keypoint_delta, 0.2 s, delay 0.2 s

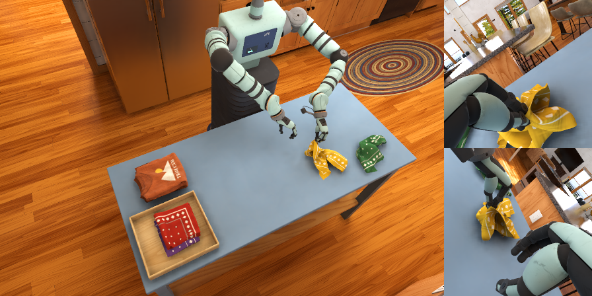R 341 1117 856, 8 100 -5, 87 -9 -49, 35, tips 12 16 104, 18 64 105, 3 64 106. L 508 1180 863, -14 93 -33, -43 25 87, 0, tips 12 -39 104, 20 -41 105, 4 -37 104. Base. Camera 2098, 2 82 57, 100 -3 0

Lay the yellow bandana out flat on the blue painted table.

R500500500496500502504499498t500500500i500500500m500500500 L498462515509502504508502503t502483492i496512494m500503498 B500500500
